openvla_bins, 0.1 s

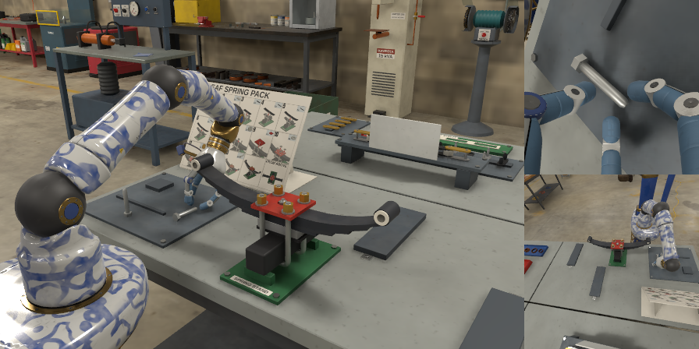R -179 71 1280, -37 92 -15, 48 33 81, 34, tips 0 -25 147, 22 12 146, -22 12 146. Base. Camera 1441, -2 -93 -38

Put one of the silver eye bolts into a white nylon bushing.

128 125 126 140 131 120 61 128 128 128 128 128 128 128 128 128 128 128 128
